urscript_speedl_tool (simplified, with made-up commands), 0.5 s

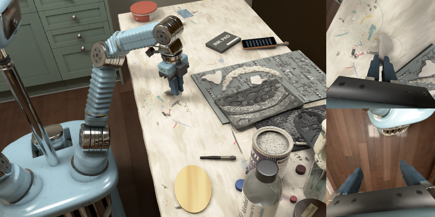R -643 695 492, 0 100 0, 94 0 35, 94. L -6 710 854, 7 100 -5, 70 -1 71, 13. Camera 1640, -5 68 73, 100 8 0

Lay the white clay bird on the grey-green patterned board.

right: speedl(in_tool([0.000, 0.000, 0.000, 0.00, 0.00, 0.00]), a=5)
right: rq_move(0)
left: speedl(in_tool([-0.050, 0.068, -0.040, -0.04, -0.15, 0.36]), a=5)
left: rq_move(220)
